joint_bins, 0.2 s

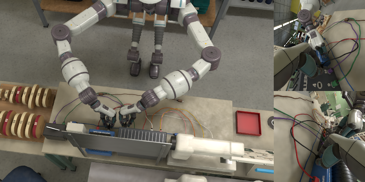R joints 129 45 -98 83 117 -35 -75, 943 -152 55, 57 7 -82, 1 100 9, 2, tips 20 43 153, 24 74 155, 9 56 78. L joints 135 29 -97 81 102 -36 -46, 941 -44 128, 53 -6 -85, -6 99 -11, 2, tips 21 -42 153, 24 -74 155, 9 -56 78. Torso joints 276. Base. Camera 1466 73 1757, -42 -4 -91, -13 99 1

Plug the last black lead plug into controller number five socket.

125 127 132 124 133 126 122 0 128 128 128 128 128 128 128 128 128 127 127 130 125 131 126 124 0 128 128 128 128 128 128 128 128 128 128 128 128 128
